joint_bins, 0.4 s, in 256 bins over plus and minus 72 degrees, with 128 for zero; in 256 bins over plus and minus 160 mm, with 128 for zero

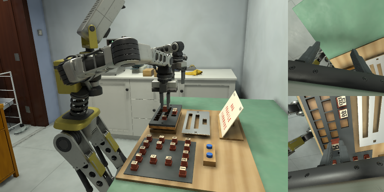R joints 108 26 -108 104 -76 77 -11, 412 -71 120, 0 -1 -100, 100 -8 0, 16. L joints 86 60 -75 96 89 -102 80, 455 324 153, 0 0 -100, 70 -71 0, 80. Torso joints 377. Base. Camera 505 -1027 448, -19 94 -28, 98 18 -5

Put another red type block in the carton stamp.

126 125 128 127 127 127 130 15 128 128 128 128 128 128 128 185 128 128 128 128
